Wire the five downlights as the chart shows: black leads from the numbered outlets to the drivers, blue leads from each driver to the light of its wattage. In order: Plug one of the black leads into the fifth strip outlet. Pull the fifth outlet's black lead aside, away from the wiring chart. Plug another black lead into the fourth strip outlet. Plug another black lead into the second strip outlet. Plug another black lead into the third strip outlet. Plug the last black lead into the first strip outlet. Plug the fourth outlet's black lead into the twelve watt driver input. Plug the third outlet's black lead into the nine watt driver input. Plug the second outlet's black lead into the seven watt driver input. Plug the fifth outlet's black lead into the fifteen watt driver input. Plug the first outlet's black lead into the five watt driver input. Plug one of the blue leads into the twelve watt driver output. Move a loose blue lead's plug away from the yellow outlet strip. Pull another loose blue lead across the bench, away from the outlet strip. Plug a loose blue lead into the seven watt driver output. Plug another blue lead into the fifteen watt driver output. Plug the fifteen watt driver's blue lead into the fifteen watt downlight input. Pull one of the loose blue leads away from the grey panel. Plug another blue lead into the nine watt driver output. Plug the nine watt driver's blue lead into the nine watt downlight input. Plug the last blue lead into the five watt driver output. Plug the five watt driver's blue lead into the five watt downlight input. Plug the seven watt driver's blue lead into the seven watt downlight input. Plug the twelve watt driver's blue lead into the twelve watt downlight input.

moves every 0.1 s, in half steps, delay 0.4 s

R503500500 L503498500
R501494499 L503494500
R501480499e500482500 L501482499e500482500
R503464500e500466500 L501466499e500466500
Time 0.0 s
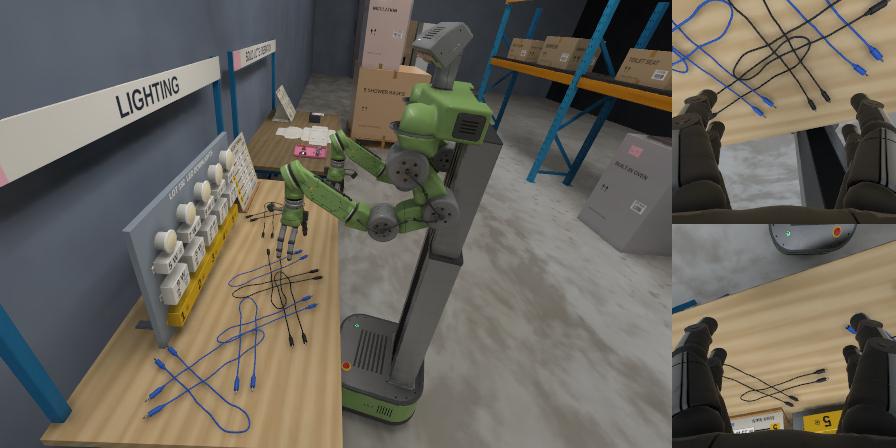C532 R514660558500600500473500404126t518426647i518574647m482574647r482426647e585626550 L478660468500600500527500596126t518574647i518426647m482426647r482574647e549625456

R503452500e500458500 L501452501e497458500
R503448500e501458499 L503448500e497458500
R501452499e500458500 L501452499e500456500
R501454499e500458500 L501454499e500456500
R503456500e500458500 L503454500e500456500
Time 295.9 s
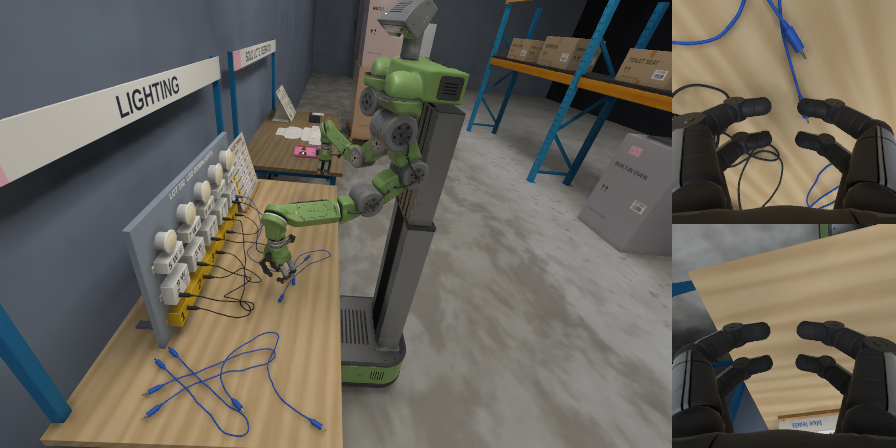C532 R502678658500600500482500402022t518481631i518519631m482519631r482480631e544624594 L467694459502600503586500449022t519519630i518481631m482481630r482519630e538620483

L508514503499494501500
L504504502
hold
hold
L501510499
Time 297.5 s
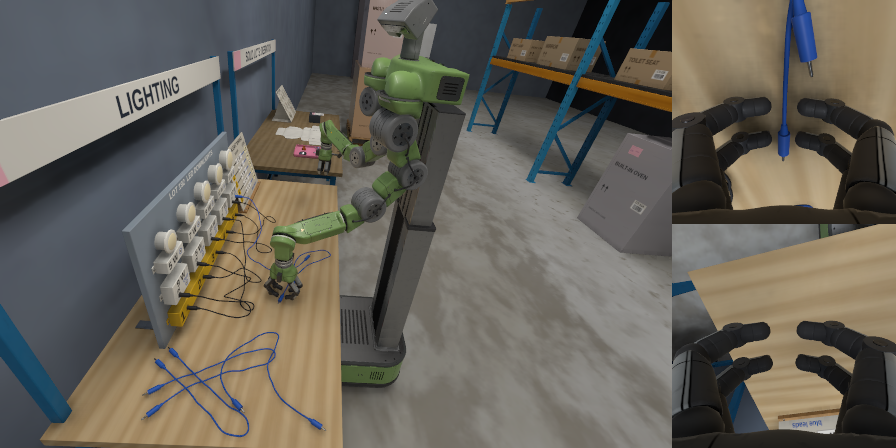C532 R502678658500600500482500402022t518481631i518519631m482519631r482480631e544624594 L472713458500600500597500476022t519519630i518481631m482481630r482519630e541626484

Lt500498501i500502501m500502501r500498501
Lt500496501i500504501m500504501r500495501
L503504500t500496500i500505500m500505500
Lt500496500i500505500m500505500r500495500
Lt500497500i500505500m500505500r500495500
Li500505500m500505500r500495500
Lt500497500i500505500m500502500r500498500
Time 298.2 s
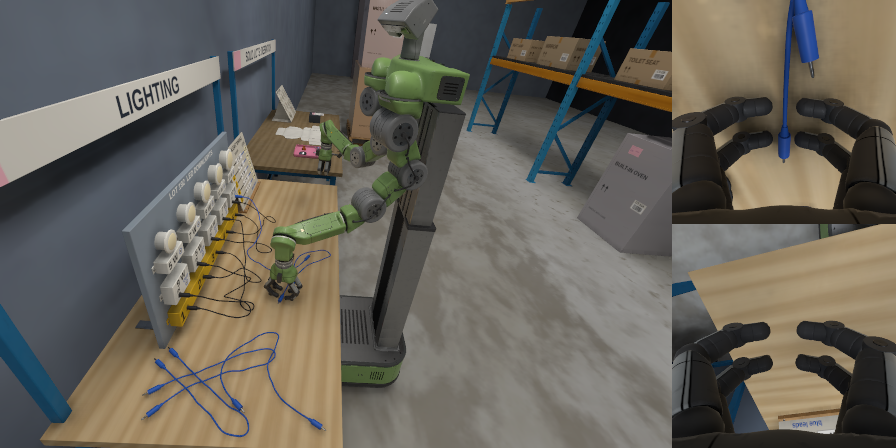C532 R502678658500600500482500402022t518481631i518519631m482519631r482480631e544624594 L472713457500600500597500476019t519517631i518482631m482482631r482518631e541626484

Lt500497500i500505500m500499500r500501500
Lt500496500i500505500
Lt500496500i500505500
Lt500496500i500505500
Lt500496500i500505500
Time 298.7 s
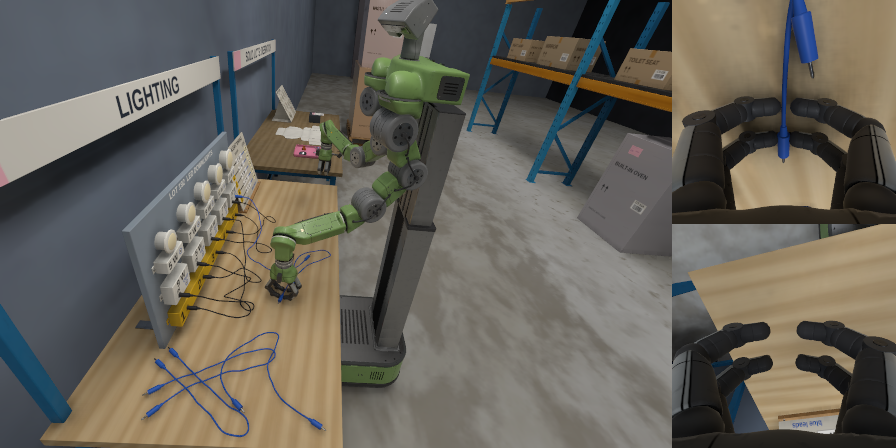C532 R502678658500600500482500402022t518481631i518519631m482519631r482480631e544624594 L472713457500600500597500476007t519512630i518490630m482487631r482513631e541626484

Lt500496500i500503500
Lt500495497i500508495m500508496r500492496
Lt500490492i500517488m500517490r500483490
Lt500485488i500523482m500523485r500477485
Lr500479486
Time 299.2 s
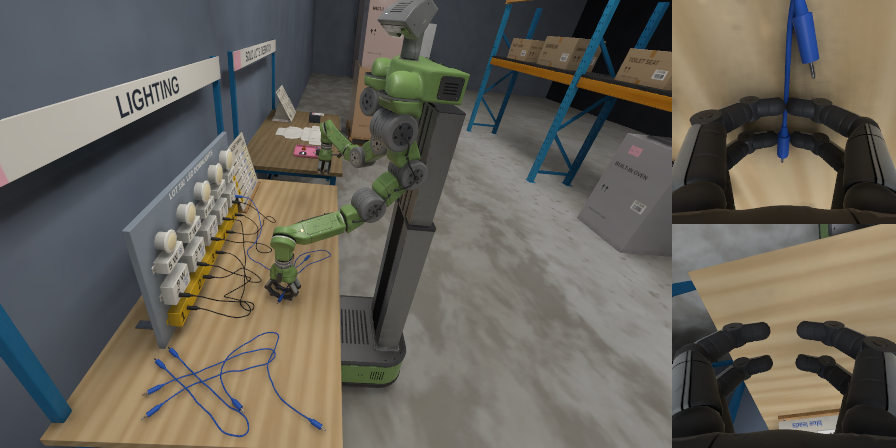C532 R502678658500600500482500402022t518481631i518519631m482519631r482480631e544624594 L472713458500600500597500476000t519509631i518493631m482486630r482514631e540626484

L501496499t500486490m500520487
L501486499i500521485
L500476500
L501472501
L503472500
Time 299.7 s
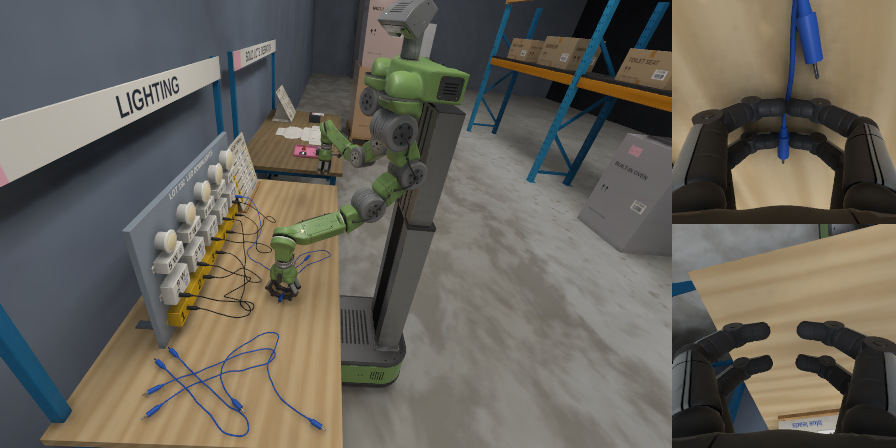C532 R502678658500600500482500402022t518481631i518519631m482519631r482480631e544624594 L472713457500600500597500476000t519507629i518495629m482489629r482511629e541626484

L501474499i500522484
L501486499
hold
hold
hold
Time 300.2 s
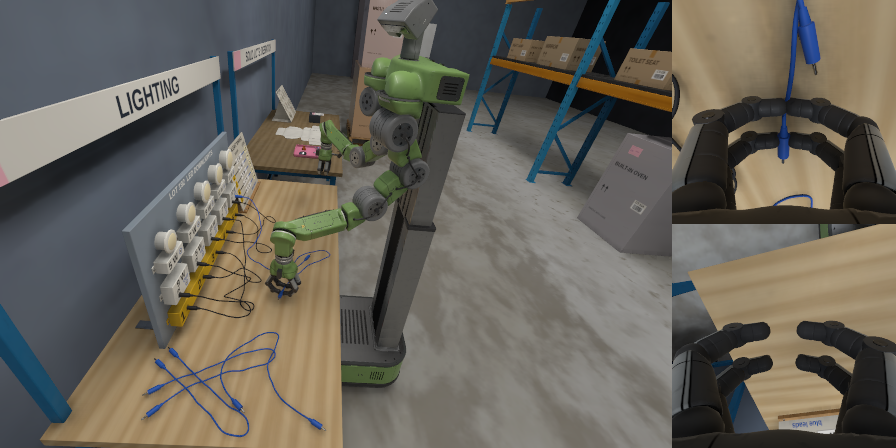C532 R502678658500600500482500402022t518481631i518519631m482519631r482480631e544624594 L472707458500600500597500476000t519507630i518495630m482489629r482511629e542624484

hold
Lm500520487
hold
L500494500
L493476495500504500500
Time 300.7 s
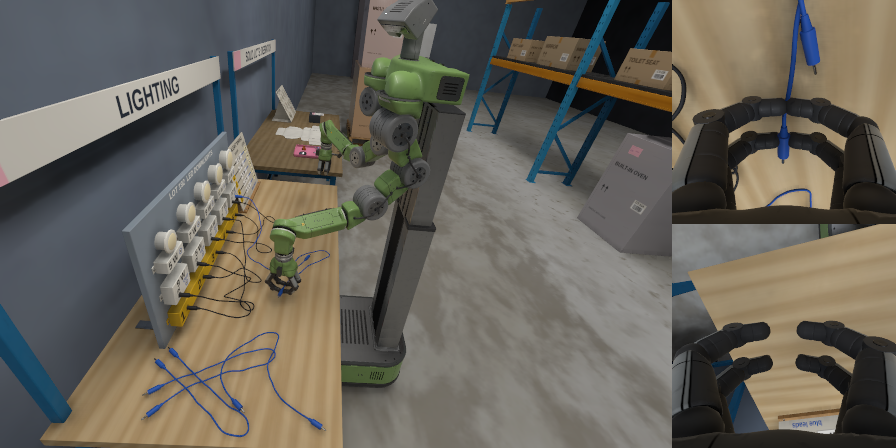C532 R502678658500600500482500402022t518481631i518519631m482519631r482480631e544624594 L472706457500600500597500476000t519507630i518495630m482489629r482511629e542624484

L485454492499506501500
L479426492499510501500
L477406499499516499500
L475406526499526499500
L475418555497534500500e495482507
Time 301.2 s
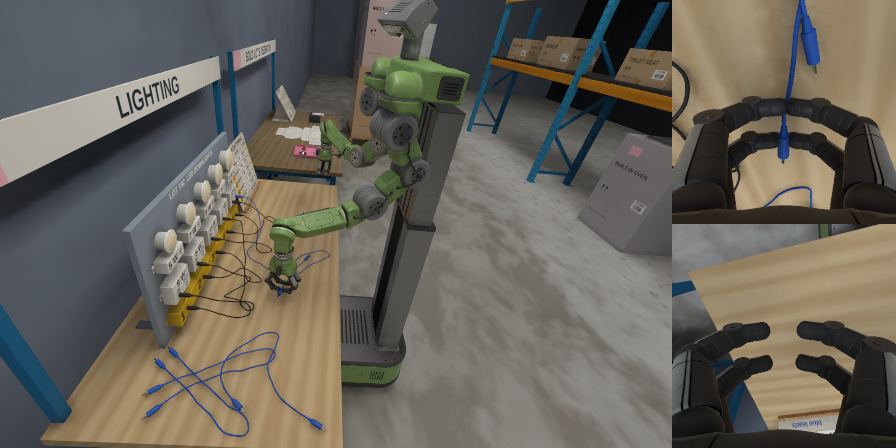C532 R502678658500600500482500402022t518481631i518519631m482519631r482480631e544624594 L472704457500600500597500475000t519507630i518495630m482489629r482511629e541623484

L474444581496538501500
L474470599497540503500
L481484610499542501500
L489490613499544501500
L498492610500546503500
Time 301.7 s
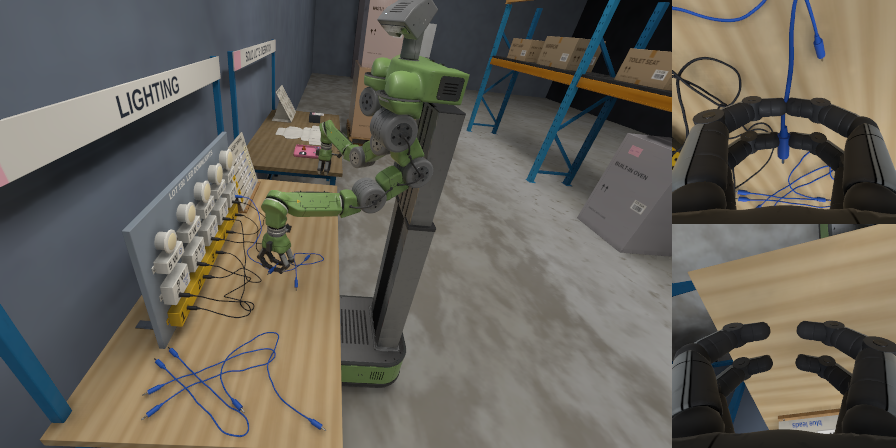C532 R502678658500600500482500402022t518481631i518519631m482519631r482480631e544624594 L465681462499600498590500456000t519507630i518495630m482489629r482511629e539617484

L501490610498546504500
L491490609498546504500
L477490608500546503500
L467492606500546503500
L460492602501544504500
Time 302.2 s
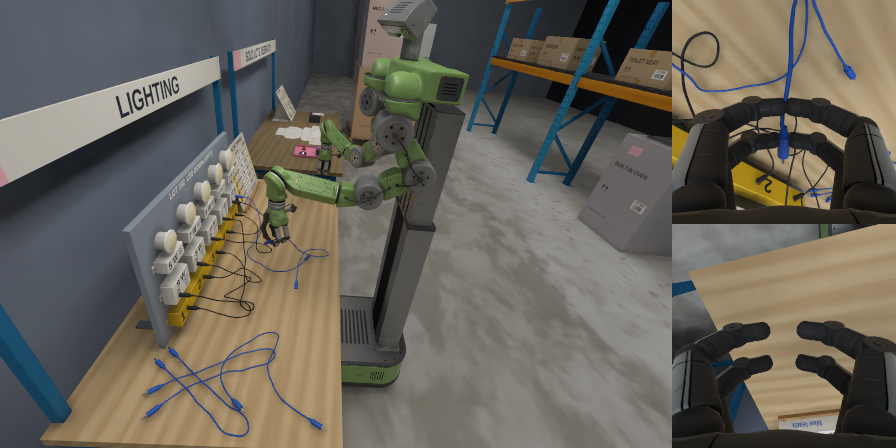C532 R502678658500600500482500402022t518481631i518519631m482519631r482480631e544624594 L460676491495600495566499424000t519507630i518495630m482489629r482511629e540616488

L445496591501542504500
L427502575501538504500
L409510548501530504500
L400516524503522503500
L405516506503514503500
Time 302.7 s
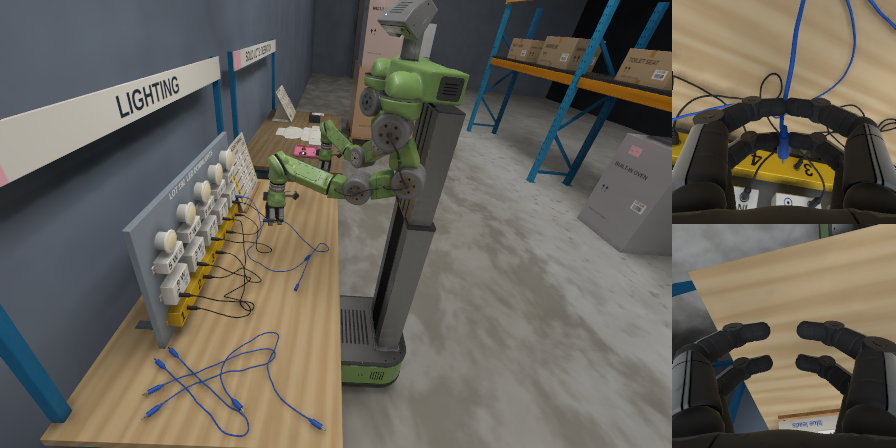C532 R502678658500600500482500402022t518481631i518519631m482519631r482480631e544624594 L452674520490599496528499404000t519507630i518495630m482489629r482511629e531616495

L419514498501510504500
L441510494501506504500
L465506497501504504500
L485502495
hold
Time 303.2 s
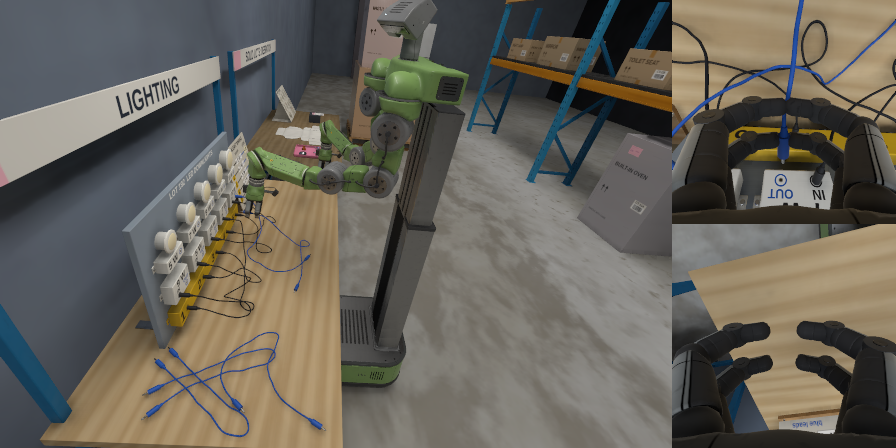C532 R502678658500600500482500402022t518481631i518519631m482519631r482480631e544624594 L428677532488599499503499400000t519507630i518495630m482489629r482511629e507613504

L501498499501500501500
hold
hold
L500500497
L496500496
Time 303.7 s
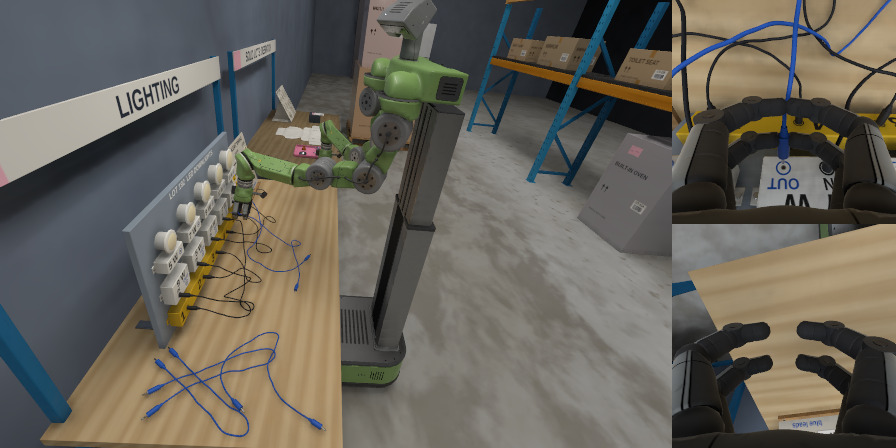C532 R502678658500600500482500402022t518481631i518519631m482519631r482480631e544624594 L419679532486599499500499400000t519507630i518495630m482489629r482511629e500610506

L492498497501500501500
L492498497
L494500497
L496498498
L494496500
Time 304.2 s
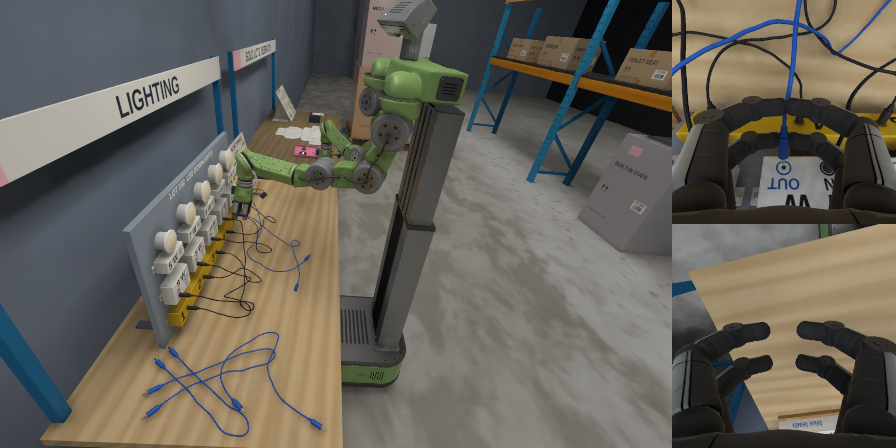C532 R502678658500600500482500402022t518481631i518519631m482519631r482480631e544624594 L418679532486599500500500400000t519507630i518495630m482489629r482511629e499610506

L496494498
L496490498
L493488498
L490488498
L489490499
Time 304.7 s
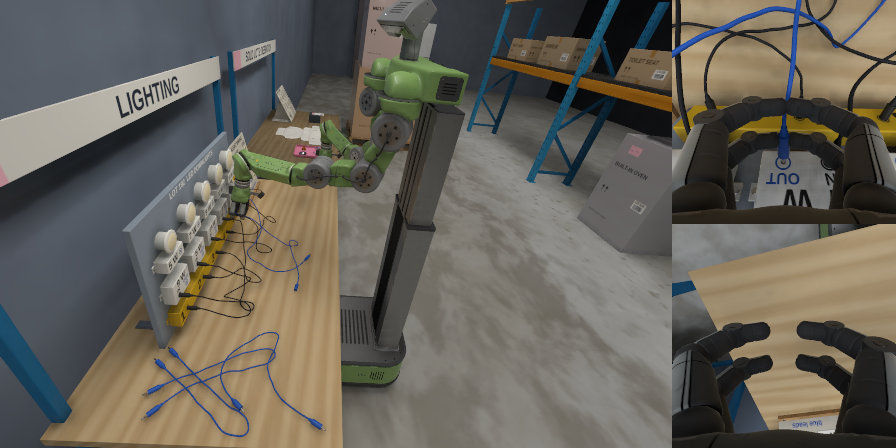C532 R502678658500600500482500402022t518481631i518519631m482519631r482480631e544624594 L416679532486599500499500400000t519507630i518495630m482489628r482511629e497609506

L490494498
L487492498
L485492498
L483490499
L480488499501498501500
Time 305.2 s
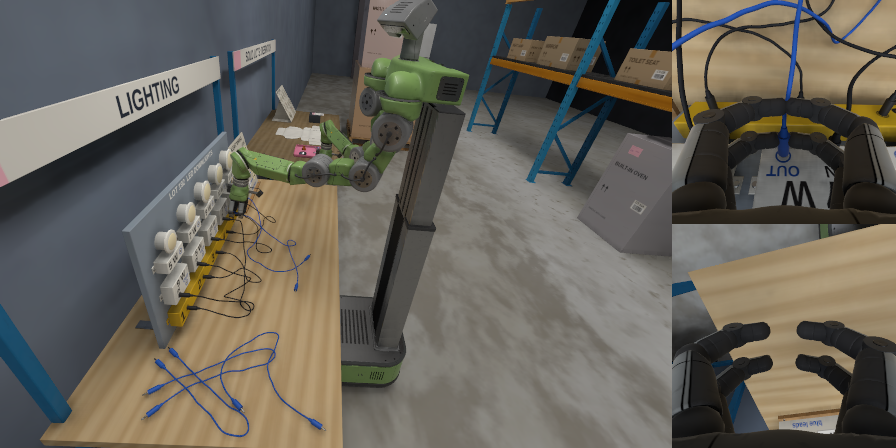C532 R502678658500600500482500402022t518481631i518519631m482519631r482480631e544624594 L414678532486599500499500400000t519507630i518495630m482489629r482511629e496608506

L477488499
L482490498r500479486
L485490498
L487492498
L493492498
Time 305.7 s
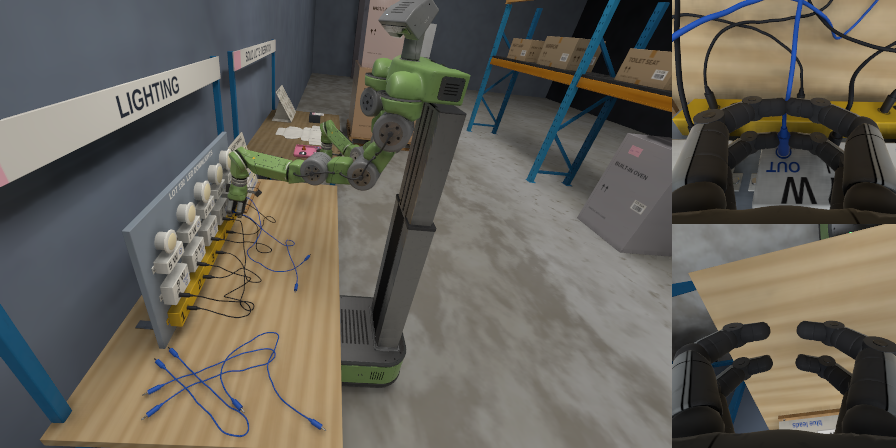C532 R502678658500600500482500402022t518481631i518519631m482519631r482480631e544624594 L413677532486599500500500400000t519507630i518495630m482489629r482511629e494607507

L496494498
L499496499
L503496497
hold
L501496499
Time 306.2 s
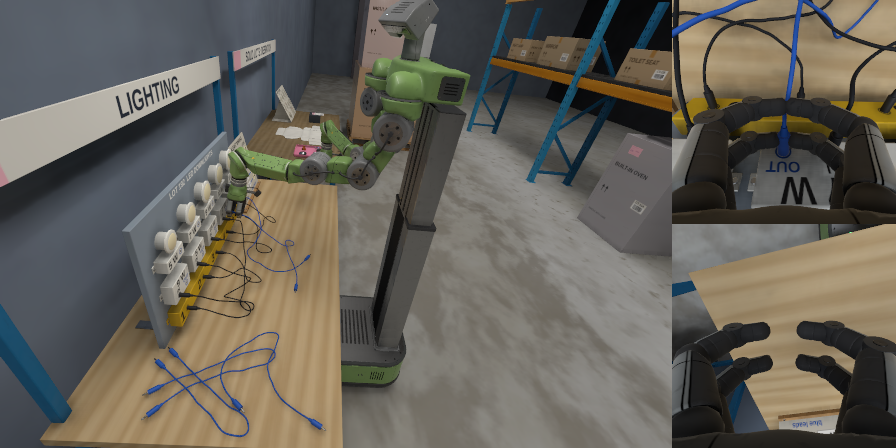C532 R502678658500600500482500402022t518481631i518519631m482519631r482480631e544624594 L413677532486599500500500400000t519507630i518495630m482489629r482511629e494607506

hold
hold
hold
hold
hold
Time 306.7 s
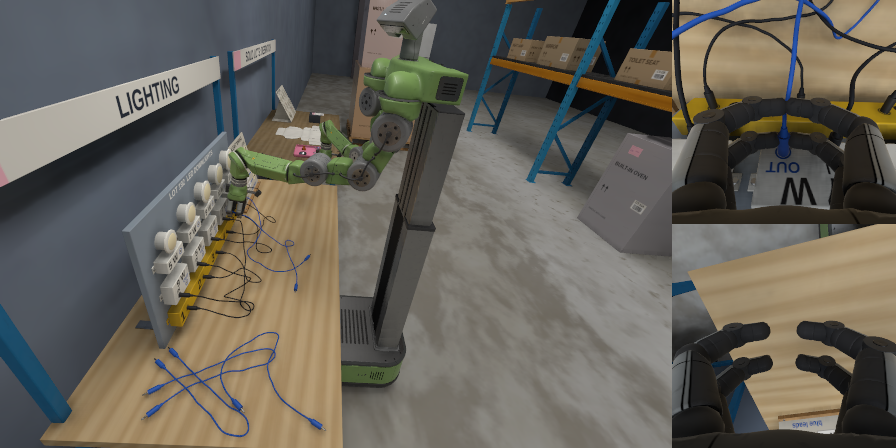C532 R502678658500600500482500402022t518481631i518519631m482519631r482480631e544624594 L413677532486599500500500400000t519507630i518495630m482489629r482511629e495607506

hold
L501498499i500521484
L501500499t500491493i500514489m500515491r500485491
Lt500502498i500500497m500503498r500496498
Lt500509500i500489500m500495501r500505501
Lt500510501i500487501m500493501r500506501
Lt499510502i500486502m500493501r500506501
Lt500504501i500493501m500496501
L503498497t500500501i500498500r500501500
L503492497i500501500m500501500
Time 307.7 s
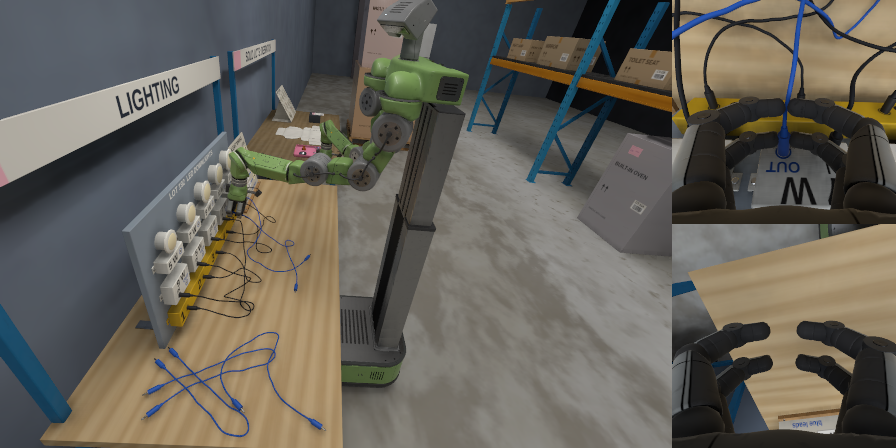C532 R502678658500600500482500402022t518481631i518519631m482519631r482480631e544624594 L413677532486599500500501400010t519514629i518488629m482486630r482515630e495607506

L511486498t500499500m500501500
L534484499500496500500i500501500
L559486500501492499500
L588484501501488499500
L609480498500484500500
